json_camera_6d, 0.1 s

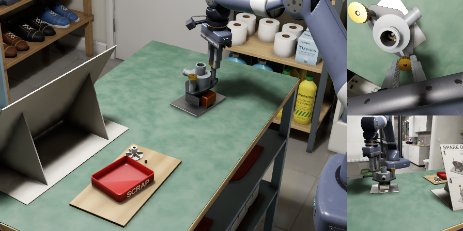R 128 -169 1839, -3 85 53, -47 -49 74, 24. Camera 969, 3 -84 -54
{"arm": {"position": [0.128, -0.169, 1.839], "rotation": [-0.884, 0.224, -0.410, -0.466, -0.486, 0.740], "gripper": 0.024}}

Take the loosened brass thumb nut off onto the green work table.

{"arm": {"position": [0.129, -0.169, 1.839], "rotation": [-0.560, 0.429, -0.709, -0.828, -0.324, 0.458], "gripper": 0.000}}
